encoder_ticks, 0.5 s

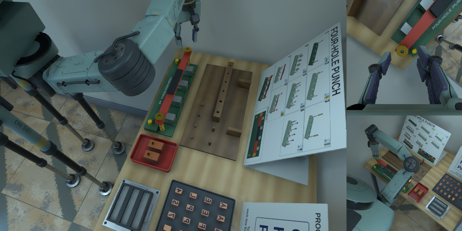R joints 19 112 -80 100 -66 95 142, 623 276 155, 0 0 -100, -86 -52 0, 52. Torso joints 594. Base. Camera 729 -376 687, -15 50 -85, 98 18 -7
2266,3327,1133,3183,1292,3129,3667,52,594,0,0,2048

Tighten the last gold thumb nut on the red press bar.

2311,3296,1259,3199,1298,3244,3197,81,593,0,0,2048
